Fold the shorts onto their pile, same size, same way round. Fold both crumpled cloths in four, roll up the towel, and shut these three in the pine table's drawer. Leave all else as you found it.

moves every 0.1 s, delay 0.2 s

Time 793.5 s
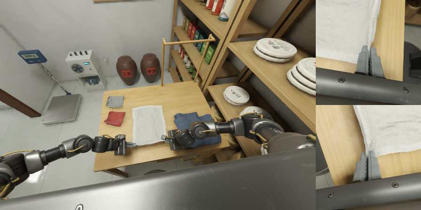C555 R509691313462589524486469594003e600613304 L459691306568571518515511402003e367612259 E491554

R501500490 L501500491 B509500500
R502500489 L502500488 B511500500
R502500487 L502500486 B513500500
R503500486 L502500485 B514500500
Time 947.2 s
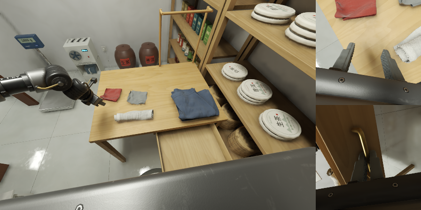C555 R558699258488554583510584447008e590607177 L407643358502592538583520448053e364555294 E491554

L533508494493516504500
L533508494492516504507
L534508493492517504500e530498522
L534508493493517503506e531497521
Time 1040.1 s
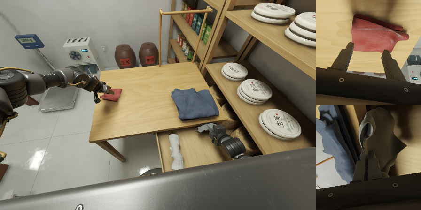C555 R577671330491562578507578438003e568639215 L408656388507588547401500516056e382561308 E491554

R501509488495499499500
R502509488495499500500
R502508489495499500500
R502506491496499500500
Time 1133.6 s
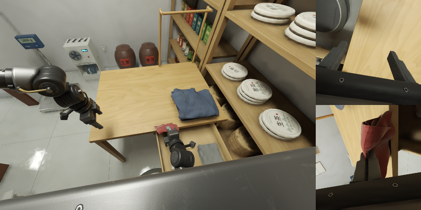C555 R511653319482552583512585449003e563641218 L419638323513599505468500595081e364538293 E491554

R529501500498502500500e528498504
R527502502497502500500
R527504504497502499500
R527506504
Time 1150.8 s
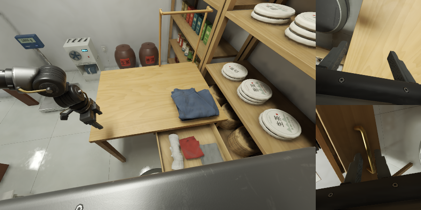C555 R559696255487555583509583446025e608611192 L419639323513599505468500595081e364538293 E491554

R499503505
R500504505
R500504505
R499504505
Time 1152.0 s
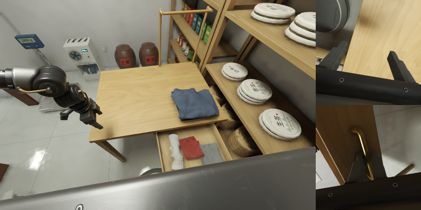C555 R558699258488554583509584446008e606614194 L419639323513599505468500595081e364538293 E491554

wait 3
R500500501
R500500502
R499500505
R499500509
R498500515
R497500521
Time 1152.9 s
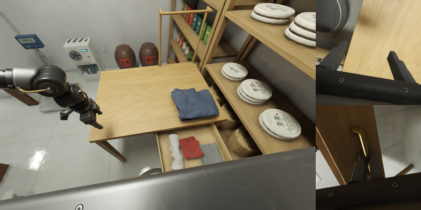C554 R558699259488555583510584446008e606614194 L419639323513599505468500595081e364538294 E491554

R496500524
R496500525
R496500524
R496500524
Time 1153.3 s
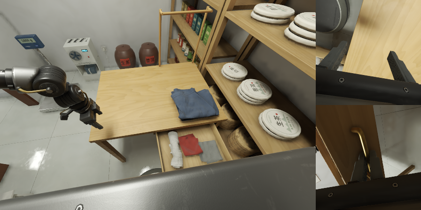C554 R557699264488555583510584446008e606615196 L419639323513599505468500595081e364538294 E491554

R496500524
R496500525
R496500525
R496500525
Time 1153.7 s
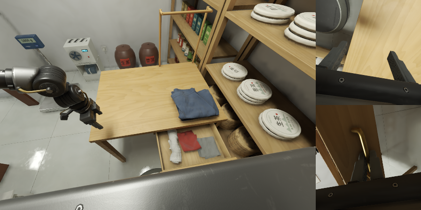C554 R556699271488555583510583446008e606618199 L419638323513599505468500595081e364538294 E491554

R496500524
R497500523
R497500519
R498500515
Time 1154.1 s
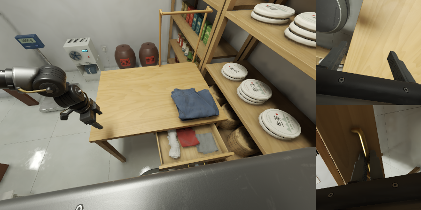C554 R555699279488555583510584446008e606620203 L419638323513599505468500595081e364538294 E491554

R498500513
hold
hold
hold
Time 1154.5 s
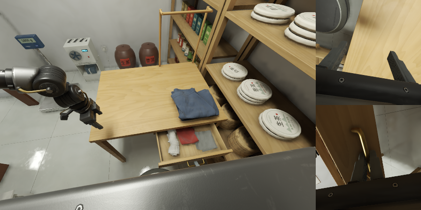C554 R554699282488555583510584446008e605621205 L419638323513599505468500595081e364538294 E491554

hold
R499500508
R499500511
R498500515
R497500519
R497500523
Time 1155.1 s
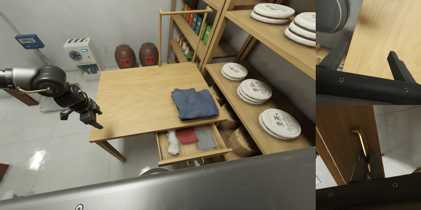C554 R554699284488555583510584446008e605622205 L419638323513599505468500595081e364538294 E491554

R496500527
R496500528
R496499528
R496499528
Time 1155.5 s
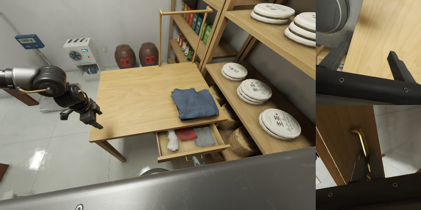C554 R553699290488555583510584446008e605624208 L419638323513599505468500595081e364538294 E491554

R496499528
R496499528
R496499528
R496499528
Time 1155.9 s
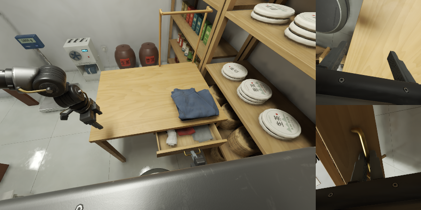C554 R551699299488555583510583446008e604627213 L419638323513599505468500595081e364538294 E491554

R496499528
R496499528
R496499527
R496499528
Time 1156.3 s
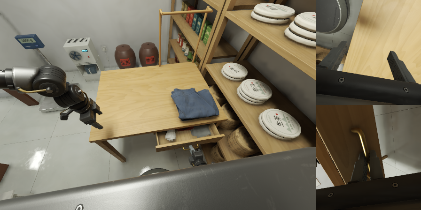C554 R550699307488555583510583446008e602630218 L419638323513599505468500595081e364538294 E491554

R496499528
R496499528
R496499528
R496499527
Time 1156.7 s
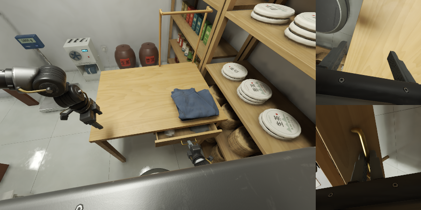C554 R548699315488555583510583446008e600632223 L419638323513599505468500595081e364538294 E491554

R496499527
R497499524
R497499522
R498499517
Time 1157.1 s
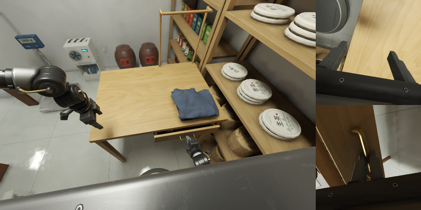C554 R547699323488555583510583446008e599634228 L419638323513599505468500595081e364538294 E491554

R499499514
hold
R500499507
hold
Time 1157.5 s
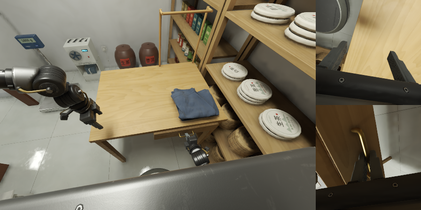C554 R546699328488555583510584446008e597636232 L419639323513599505468500595081e364538294 E491554

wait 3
R500499506
R500499507
R500499508
R499499509
R499499509
R499499509
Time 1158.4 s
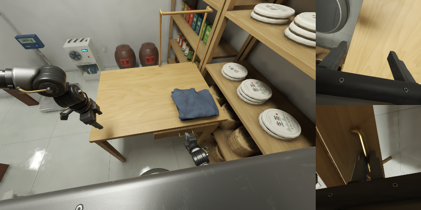C554 R546699328488555583510584446008e597636232 L419638323513599505468500595081e364538294 E491554

R499499509
R499499509
R499499510
R499499509
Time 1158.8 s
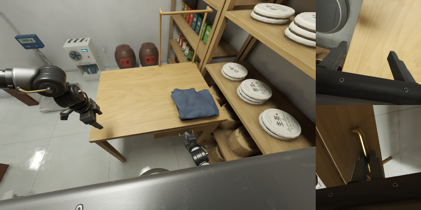C554 R546699330488555583510584446008e597636233 L419638323513599505468500595081e364538294 E491554

R499499509
R499499509
R499499509
R499499509
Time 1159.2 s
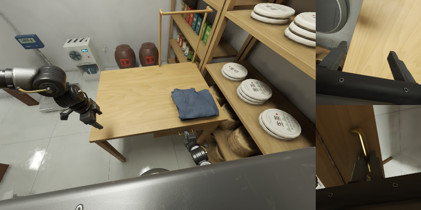C554 R545699331488555583510584446008e596637234 L419639323513599505468500595081e364538294 E491554

R499499510
R499499512
R499499513
R500500501500500500500
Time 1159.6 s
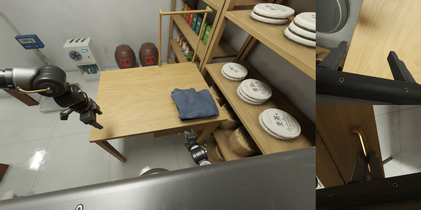C554 R545699332488555583510583446008e596637235 L419638323513599505468500595081e364538294 E491554

hold
hold
hold
hold
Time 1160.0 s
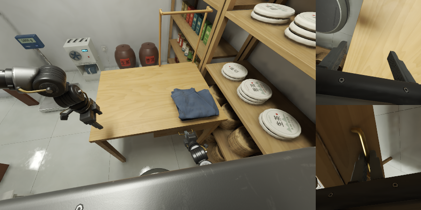C555 R545699331488555582510583445008e596637233 L419639323513599505468500595081e364538293 E491554

hold
R500499502501500501515
hold
hold
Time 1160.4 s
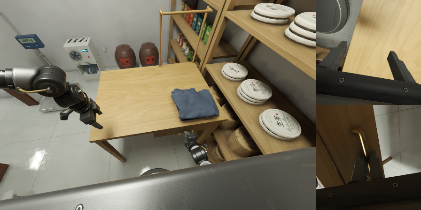C554 R545699331488555582510583446008e596637234 L419639323513599505468500595081e364538294 E491554

hold
hold
hold
hold
hold
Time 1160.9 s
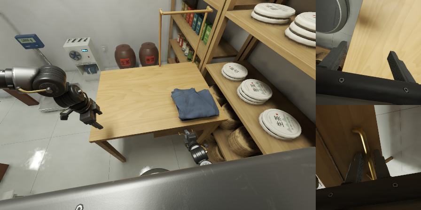C555 R545699332488555583509584446023e596637234 L419639323513599505468500595081e364538293 E491554

hold
R501498497
R501496493
R502492487
R502489482499500500513
R503485476
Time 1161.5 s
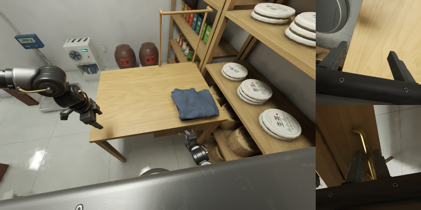C555 R546698330488555583509584446023e597636233 L419639323513599505468500595081e364538293 E491554

R503483473500500499532
R504482471500500499500
R504481471500500500524e511488478
R505480472498500500500e512487480
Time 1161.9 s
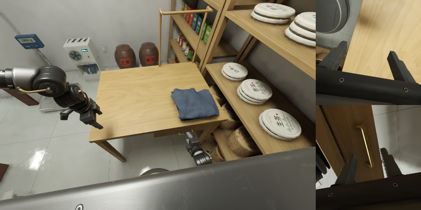C555 R547692321488555582510583446053e600633226 L419639323513599505468500595081e364538293 E491554

R504479472497500500517e512487480
R505479473495501500500e511486481
R506479473495501500511e511486481
R506481477495501500500
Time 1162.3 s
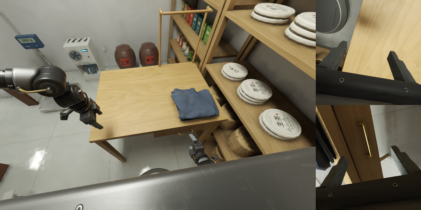C555 R548684310488558581510582443086e604629218 L419639323513599505468500595081e364538293 E491554

R506484481495500500504
R505487487
R504491491498500500500
R502496495
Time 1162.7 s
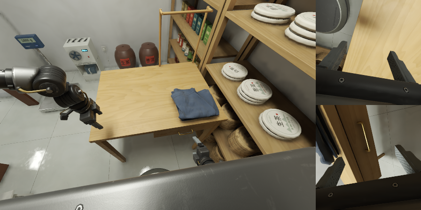C555 R551677302489563577509577437100e608624212 L419639323513599505468500595081e364538294 E491554

hold
hold
hold
hold
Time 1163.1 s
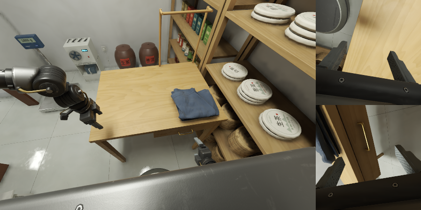C555 R552676300489564576509577437100e609622210 L419639323513599505468500595081e364538294 E491554

hold
hold
hold
hold
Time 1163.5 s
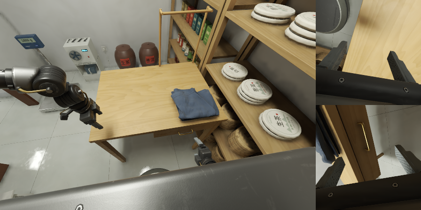C555 R552676300489564576509577437100e609622210 L419639323513599505468500595081e364538293 E491554

hold
hold
hold
hold
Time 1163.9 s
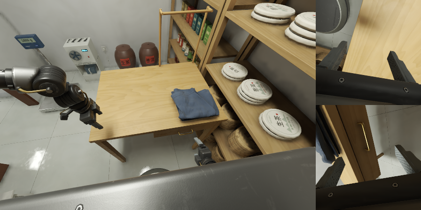C555 R552676300489564576509577437100e609622210 L419639323513599505468500595081e364538293 E491554

done
